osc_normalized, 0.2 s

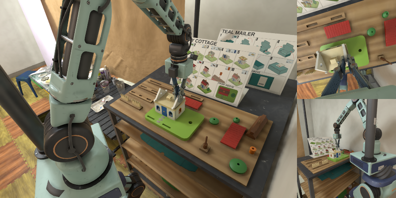R 460 141 136, 0 0 -100, 37 -93 0, 8. Base. Camera 113 -353 598, 30 74 -61, 89 -45 -11

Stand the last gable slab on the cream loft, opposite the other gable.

[0.000, 0.000, 0.000, 0.000, -0.004, 0.000, 0.72, 0.000, 0.000, 0.000]
